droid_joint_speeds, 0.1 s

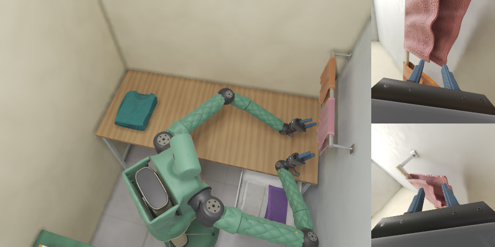R joints 69 48 -94 109 -65 -100 9, 818 -266 1089, 63 -31 71, 63 -31 -71, 44. L joints 90 14 -121 72 105 75 83, 992 -104 1095, 47 -53 71, 47 -52 -71, 44. Torso joints 669. Base. Camera -106 -579 2698, 21 50 -84, 85 -52 -10

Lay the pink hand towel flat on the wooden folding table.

[0.02, -0.01, 0.02, -0.16, 0.04, 0.09, 0.12, 0.60, 0.00, -0.20, -0.10, -0.31, 0.09, 0.02, 0.15, 0.60, 0.000, 0.000, 0.000, 0.00]
